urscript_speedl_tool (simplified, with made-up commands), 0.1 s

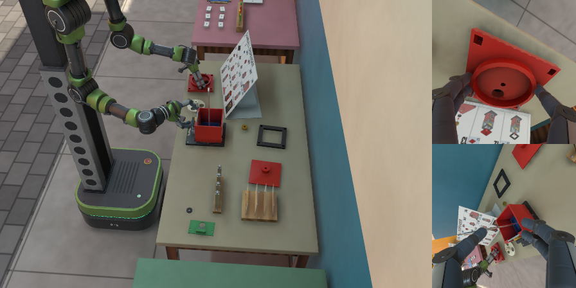R -104 1281 1344, 67 62 41, -38 76 -53, 58, tips 0 -38 145, 12 37 147, -12 37 146. L -96 1495 1862, 28 96 7, -29 1 96, 103, tips 0 59 146, 12 -60 147, -12 -62 147. Base. Camera 1538, 0 74 68, 100 0 0

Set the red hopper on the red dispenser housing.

right: speedl(in_tool([0.000, 0.000, 0.000, 0.00, 0.00, 0.00]), a=5)
right: rq_move(138)
right: set_thumb([0.000, 0.000, 0.000])
right: set_index([0.000, 0.000, 0.000])
right: set_middle([0.000, 0.000, 0.000])
left: speedl(in_tool([-0.019, 0.000, -0.043, 0.00, 0.00, 0.00]), a=5)
left: rq_move(77)
left: set_thumb([0.000, 0.000, 0.000])
left: set_index([0.000, 0.000, 0.000])
left: set_middle([0.000, 0.000, 0.000])
set_base([0.000, 0.000, 0.00])
